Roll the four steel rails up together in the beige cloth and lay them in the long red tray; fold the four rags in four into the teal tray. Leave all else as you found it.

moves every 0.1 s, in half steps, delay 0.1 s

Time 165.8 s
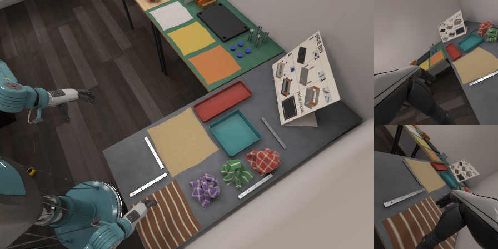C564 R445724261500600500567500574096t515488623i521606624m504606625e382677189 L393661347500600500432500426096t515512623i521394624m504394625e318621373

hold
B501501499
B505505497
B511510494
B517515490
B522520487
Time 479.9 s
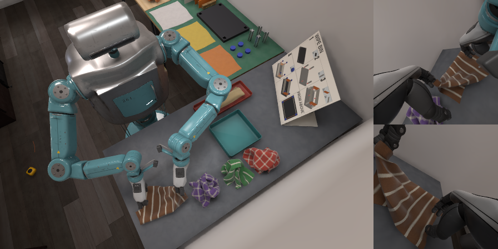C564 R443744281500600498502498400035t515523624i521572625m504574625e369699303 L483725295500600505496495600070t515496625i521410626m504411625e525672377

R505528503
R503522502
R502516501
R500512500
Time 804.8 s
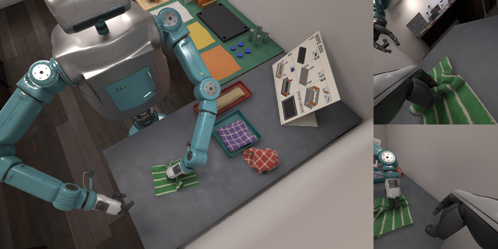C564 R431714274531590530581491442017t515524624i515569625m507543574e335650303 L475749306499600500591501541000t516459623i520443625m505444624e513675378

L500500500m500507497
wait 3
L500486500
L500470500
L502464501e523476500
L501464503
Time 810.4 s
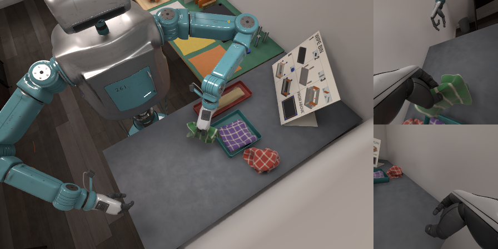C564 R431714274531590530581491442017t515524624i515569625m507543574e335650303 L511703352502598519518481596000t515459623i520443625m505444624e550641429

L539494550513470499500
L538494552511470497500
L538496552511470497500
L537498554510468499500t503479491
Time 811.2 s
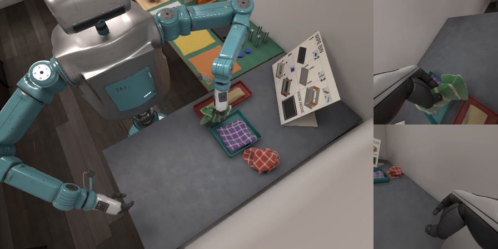C564 R431714274531590530581491442017t515524624i515569625m507543574e335650303 L526702376490594531474467591000t515459623i521443625m505444624e547638452

L532504558506468501500m500508497
L530514550506474501500
L525524539504480500500
L520540524504486500500
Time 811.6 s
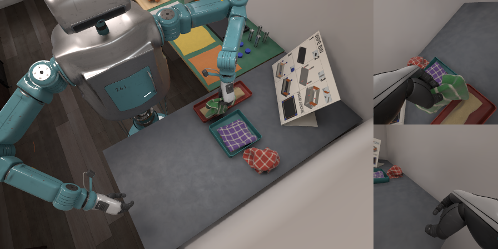C564 R431714274531590530581491442017t515524624i515569625m507543574e335650303 L532704387483593532457463583000t515459623i522444625m504444625e543638463

L515548514t503478490
L508534505
L503512502
hold
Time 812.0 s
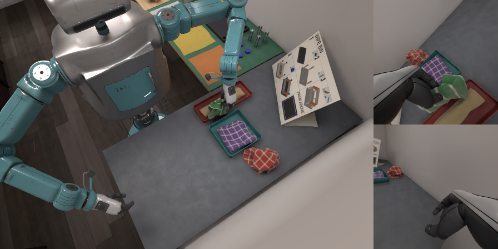C564 R431714274531590530581491442017t515524624i515569625m507543574e335650303 L534711389482593533455462581000t515459623i522444625m504444625e543638463

hold
hold
L507506488
L514514478
L517518473
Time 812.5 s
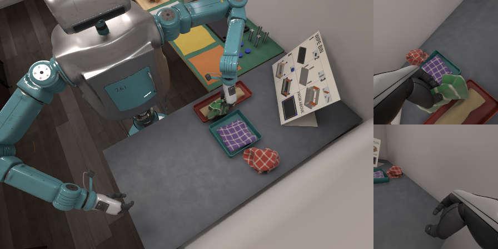C564 R431714274531590529581491442017t515524624i515569625m507543574e335650303 L535712387482593533455462581000t515459623i522444625m504444625e544639460

L517518473
L516518475
L516518475
L517518473
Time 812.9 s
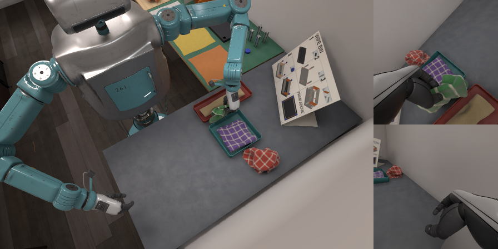C564 R431714274531590530581491442017t515524624i515569625m507543574e335650303 L538716382482592533455462581000t515459623i522444625m504444625e546640456

L517518473498498499500
L516518475e508500472
L516518475
L517518473
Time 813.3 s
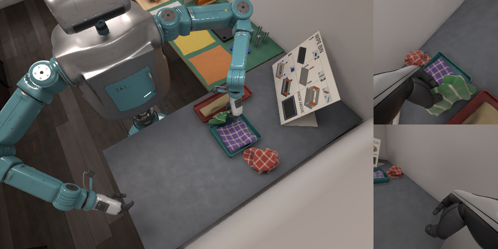C564 R431714274531590529581491442017t515524624i515569625m507543574e335650303 L542720376482593533454462581000t515459623i522444625m504444625e548642448

L516520475
L516520475
L517518477
L511510486
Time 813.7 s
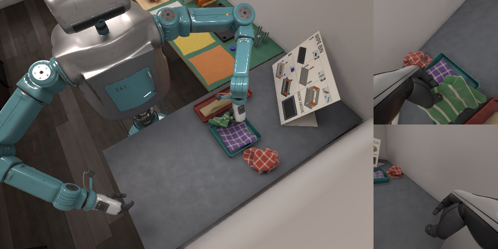C564 R431714274531590530581491442017t515524624i515569625m507543574e335650303 L546724370482593533454462581000t515459623i522444625m504444625e549644442

hold
L500500500
hold
L501502498
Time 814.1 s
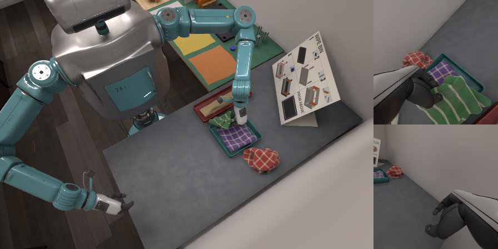C564 R431714274531590530581491442017t515524624i515569625m507543574e335650303 L547725369482593533454463581000t515459623i522444625m504444625e549644441

L504506490
L509510482
L512512477
L513512475498498499500
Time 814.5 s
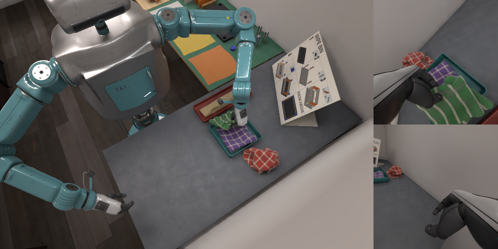C564 R431714274531590530581491442017t515524624i515569625m507543574e335650303 L548727366482593533454463581000t515459623i522444625m504444625e550645438

L511512474
L512512477
L512512477498500499500
L512512477
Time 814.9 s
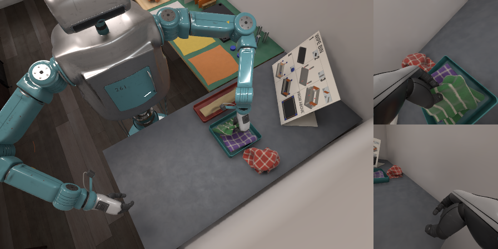C564 R431714274531590530581491442017t515524624i515569625m507543574e335650303 L551729361482593532453463581000t515459623i522444625m504444625e550647432

L512514477498498499500
L513514475
L513512475498498499500
L512512477
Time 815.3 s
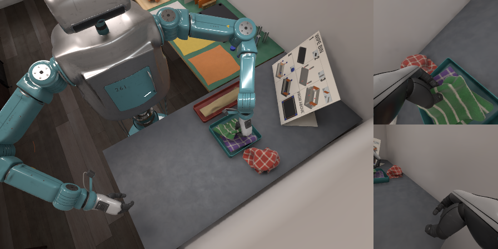C564 R431714274531590530581491442017t515524624i515569625m507543574e335650303 L553732356482593531453464580000t515459623i522444625m504444625e549649427

L514514478
L514514478498500499500
L514514478497498498500
L511512479
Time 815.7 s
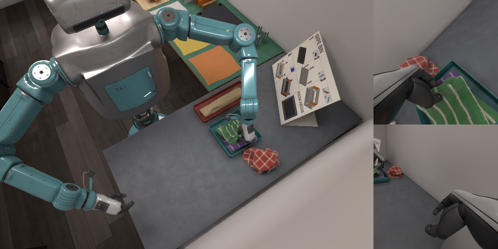C564 R431714274531590530581491442017t515524624i515569625m507543574e335650303 L556735351482594530452465580000t515459623i522444625m504444625e548651422

L506508487
hold
hold
hold
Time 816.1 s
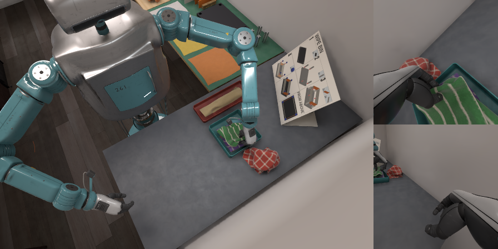C564 R431714274531590530581491442017t515524624i515569625m507543574e335650303 L557737349482594529451466581000t515459623i522444625m504444625e548652420

L502500497497500498500t502481492i498514495m500507497
L503500495493500496500t501491496i499507497m500503498
L504500498492500495500t500504501i500498500m500497500
L504500498490500494500t500506501i500497500
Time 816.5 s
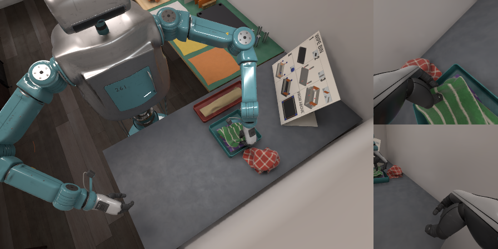C564 R431714274531590530581491442017t515524624i515569625m507543574e335650303 L558737348485596525451470582002t515460623i521443625m504443625e548652422

L503500495490500494500t500511502i500492501m500492501
L503500495490500494500t500508501i500495501m500496501e502494508
L503500495490500494500t500507500i500494500m500494500
L503500495490500494500t500502500i500499500m500499500
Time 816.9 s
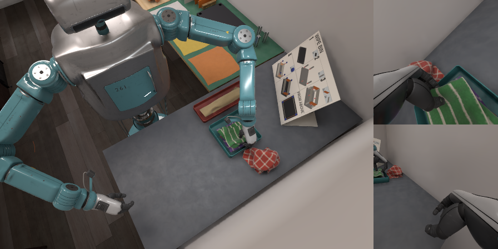C564 R431714274531590530581491442017t515524624i515569625m507543574e335650303 L559737347489598519450478584017t515469625i521437626m504437626e548652423

L502502497490500494500t500504500i500496500m500496500
L502500497488500493500t500502500i500498500m500498500
L503500495488500493500t500505500i500495500m500495500
L503500495490500494500t500502500i500498500m500498500
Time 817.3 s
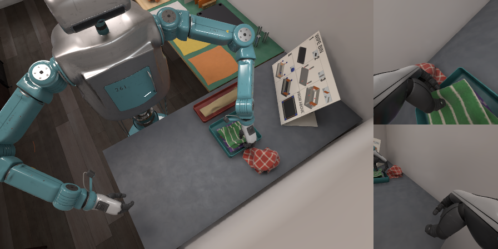C564 R431714274531590530581491442017t515524624i515569625m507543574e335650303 L560737345494599511449488585024t515473624i521434625m504434625e549652426

L505500496490500494500t500505500i500495500m500495500
L502500497490500494500i500497500m500497500
L501502498
hold
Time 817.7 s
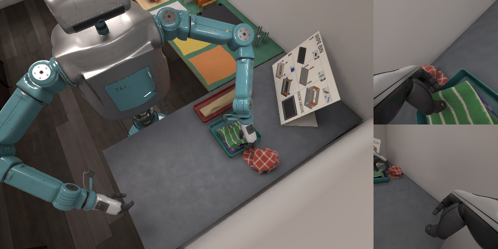C564 R431714274531590530581491442017t515524624i515569625m507543574e335650303 L560737344498600504448496585033t515477624i521429625m504429625e548654428

hold
hold
L502484497497500498500i500499500m500499500
L504470493495500497500
L509464494
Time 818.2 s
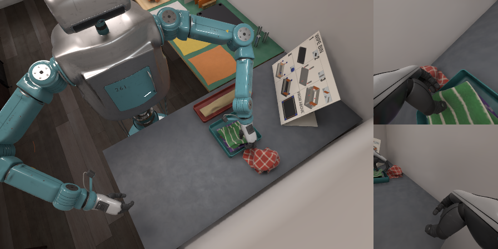C564 R431714274531590530581491442017t515524624i515569625m507543574e335650303 L561735344499600502448498585035t515478624i521428625m504428625e549653429

L508466495498500499500
L508466498498500499500
L508464498
L508464498
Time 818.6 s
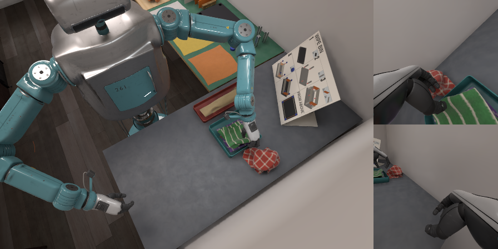C564 R431714274531590530581491442017t515524624i515569625m507543574e335650303 L563727343500600500448500585035t515478624i521428625m504428625e549650431

L507466500
L503478499
hold
hold
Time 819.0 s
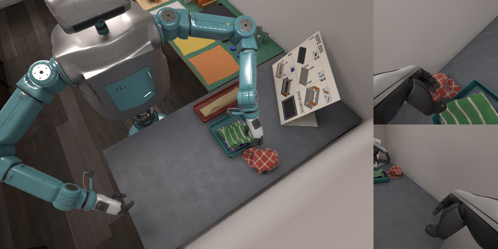C564 R431714274531590530581491442017t515524624i515569625m507543574e335650303 L564722343500600500448500586035t515478624i521428625m504428625e549648432

hold
L496516502500504500500
L491532506500510500500
L489540507500512500500
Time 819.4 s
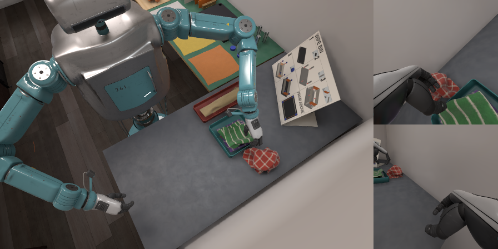C564 R431714274531590530581491442017t515524624i515569625m507543574e335650303 L563724343500600500450500587035t515478624i521428625m504428625e549649432

L489538507500512500500e499506497
L489538507500510500500
L490538505500508500500
L492538505
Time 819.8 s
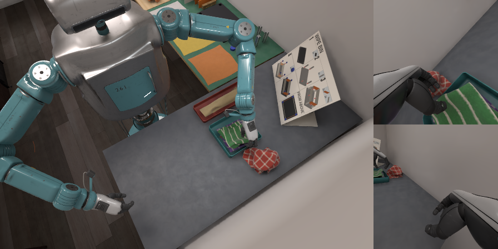C564 R431714274531590530581491442017t515524624i515569625m507543574e335650303 L560733345500600500458500591035t515478624i521428625m504428625e549652431

L495536504500502500500
L496522502
L497508501
hold
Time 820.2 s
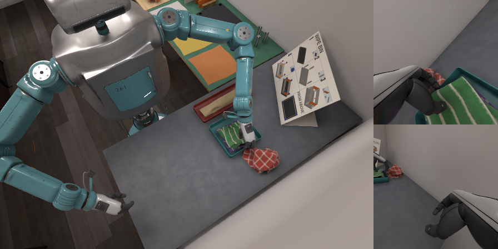C564 R431714274531590530581491442017t515524624i515569625m507543574e335650303 L560738345500600500459500591035t515478624i521428625m504428625e548654431

hold
Lt501498500i500502500m500502500
L500502500t501495499i500503499
L499504502t500498500i500502500m500502500
Lt500497500i500502500
L499504502t501491498i500506499m500503499
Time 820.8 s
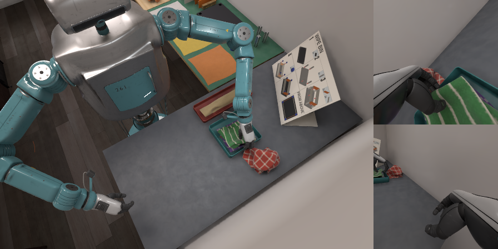C564 R431714274531590530581491442017t515524624i515569625m507543574e335650303 L559739345500600500459500591030t515475624i521430625m504430625e548654431

L500506500t500497500i500504500m500505500
L500508500t500497500i500504500m500505500
L500506500i500502501m500504500
L500504500t500498501i500504500m500505500
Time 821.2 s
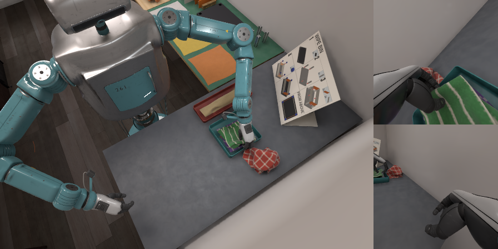C564 R431714274531590530581491442017t515524624i515569625m507543574e335650303 L559740345500600500459500591021t515471624i521435625m504435625e548655430

L500504500t500497500i500505500m500505500
Lt500497500
Lt500495498i500504499m500502499
Lt501485496i499509497m500504498
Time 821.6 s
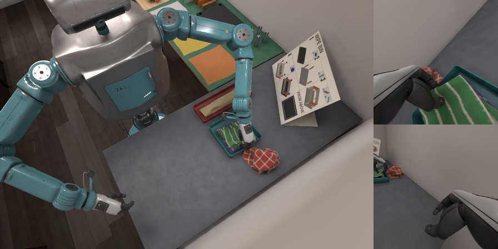C564 R431714274531590530581491442017t515524624i515569625m507543574e335650303 L559741345500600500459500591013t516468624i521440625m504440625e548655430

L500502500t502477492i499514495m500507497
Lt502479492i499513495m500507497
Li500512495m500506498
Lt502482492
Li499513495m501505498
Lt501481492m501506498
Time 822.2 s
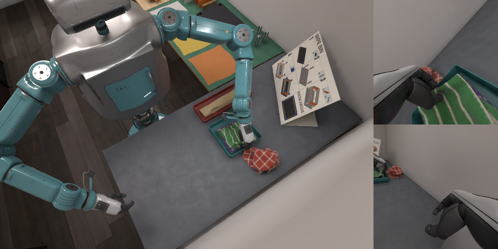C564 R431714274531590530581491442017t515524624i515569625m507543574e335650303 L559741345500600500459500591000t517459622i521444624m504444623e548655430

Li499514495
hold
Lt502480492i500515494m500506498
hold
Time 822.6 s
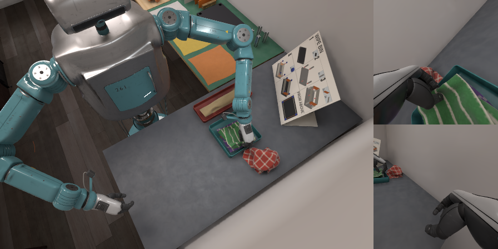C564 R431714274531590530581491442017t515524624i515569625m507543574e335650303 L559741345500600500459500591000t517460623i522445625m504445624e548655430

Lt501479491i498515494
Lm500507497
L500498500
L499490502t501478490i499516493
L498480503
L497476505i498516493
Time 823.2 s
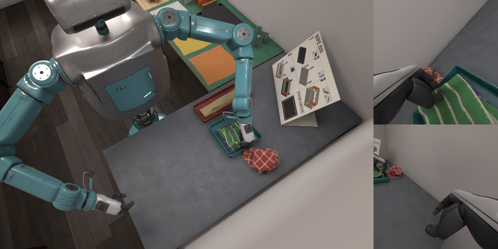C564 R431714274531590530581491442017t515524624i515569625m507543574e335650303 L559739346500600500459500591000t517460623i523445625m504446624e548655430

L497476505
L497476505
L495476504m501507497
L497476505
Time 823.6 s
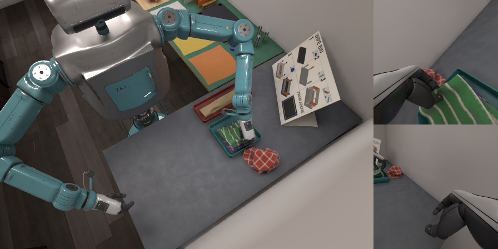C564 R431714274531590530581491442017t515524624i515569625m507543574e335650303 L558734347500600500459500591000t515460623i520445625m504446624e549652434

L497478505
L498486503
hold
hold
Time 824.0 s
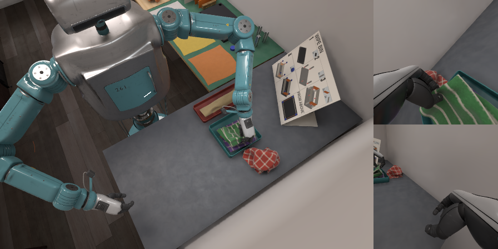C564 R431714274531590530581491442017t515524624i515569625m507543574e335650303 L558730348500600500459500591000t515460623i520445625m505446624e549651435

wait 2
L496494507503498502500
L492486514505498503500
L490482515505496503500
L490484515507496504500
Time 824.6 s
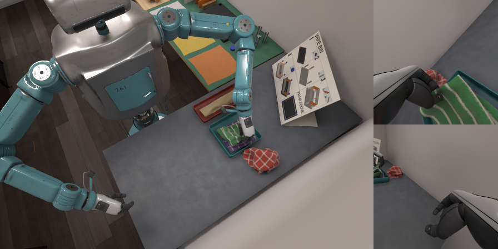C564 R431714274531590530581491442017t515524624i515569625m507543574e335650303 L557729350499600503458497590000t515460623i520445625m505446624e549649437

L490486515507496504500
L490486515507494504500
L490486513505492503500
L490488513506490501500
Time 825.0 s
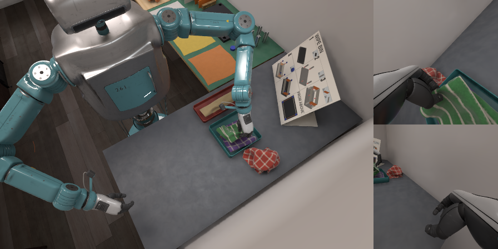C564 R431714274531590530581491442017t515524624i515569625m507543574e335650303 L555725353496600507454492588000t515460623i520445625m505446624e549647439

L493492512505488503500
L494494510505486503500
L493494512505486503500
L491494511503488502500
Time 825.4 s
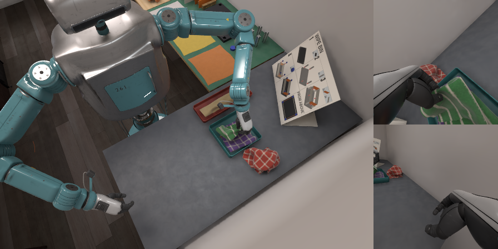C564 R431714274531590530581491442017t515524624i515569625m507543574e335650303 L553724355493599510447488584000t515460623i520445625m505446624e549647440

L491494511503488502500i500516493
L491494511505486503500e501492498
L493494512505486503500e501492498
L492494509503488502500e501494498
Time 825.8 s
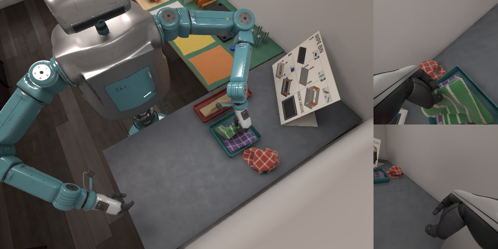C564 R431714274531590530581491442017t515524624i515569625m507543574e335650303 L551723358490599512439485578000t515460623i520445625m505446625e549646440

L496498507502492501500
hold
hold
hold
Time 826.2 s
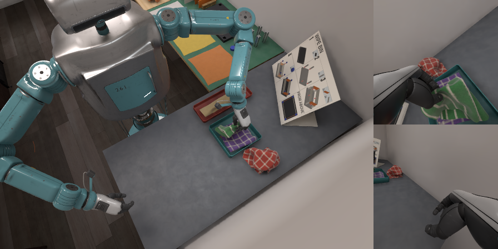C564 R431714274531590530581491442017t515524624i515569625m507543574e335650303 L550722359489599513435483574000t515460623i520445625m505446625e549645440

hold
L495476504503508502500
L493454507507514504500
L493444507506516506500
L491446506506518506500
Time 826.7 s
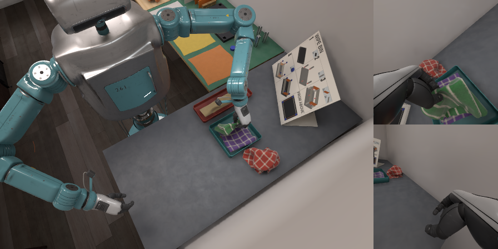C564 R431714274531590530581491442017t515524624i515569625m507543574e335650303 L549714361488598517442479578000t515460623i520445625m505446625e549643442

L488446504507518504500
L486448503508518505500
L484448499508520505500
L480452494508522505500
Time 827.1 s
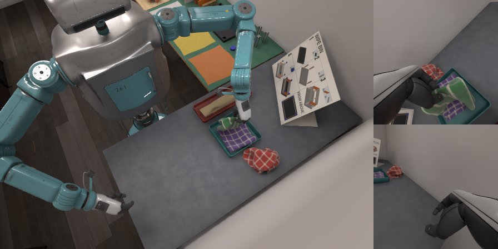C564 R431714274531590530581491442017t515524624i515569625m507543574e335650303 L547704362487597523452474584000t515460623i520445625m505446625e549640443

L474462489505524503500
L468474483503526502500
L461486476500530500500
L455494470497532501500
